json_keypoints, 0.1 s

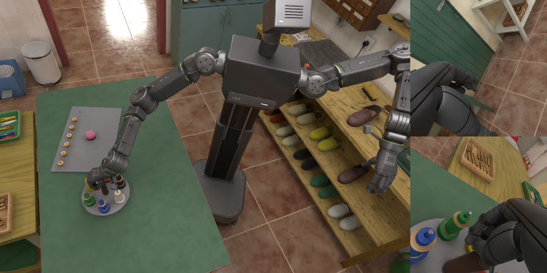R 500 -540 120, 0 0 -100, 22 -97 0, 0, tips 14 43 98, 21 39 102, 5 44 104, -8 36 47, -18 35 43. L 394 409 443, 0 0 -100, -100 0 0, 81, tips 13 10 103, 18 -89 104, 3 -90 105, -11 -90 102, -24 -88 86. Base. Camera 920 -145 1156, -61 -1 -79, -18 98 12
{"right": {"points": [500.1, -540.6, 239.9, 498.2, -530.7, 119.9, 502.7, -550.2, 119.9], "thumb": [13.7, 42.9, 98.1], "index": [21.3, 39.0, 102.2], "middle": [4.6, 43.7, 103.9], "ring": [-8.2, 35.8, 47.0], "little": [-18.1, 34.6, 42.8]}, "left": {"points": [394.0, 409.1, 563.4, 343.4, 409.1, 443.6, 444.0, 409.2, 443.3], "thumb": [12.6, 10.4, 103.3], "index": [17.7, -89.1, 104.2], "middle": [3.3, -89.5, 105.2], "ring": [-10.6, -90.1, 102.1], "little": [-23.7, -87.9, 85.7]}, "base": [0.0, 0.0, 0.000]}

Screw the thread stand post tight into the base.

{"right": {"points": [500.5, -539.7, 239.5, 498.1, -530.3, 119.5, 502.7, -549.8, 119.5], "thumb": [15.2, 49.2, 95.1], "index": [17.4, 34.2, 100.3], "middle": [4.1, 34.1, 98.8], "ring": [-9.1, 35.6, 47.1], "little": [-17.8, 34.7, 42.8]}, "left": {"points": [393.4, 409.7, 563.4, 342.9, 409.5, 443.5, 443.5, 409.5, 443.4]}, "base": [0.0, 0.1, 0.000]}
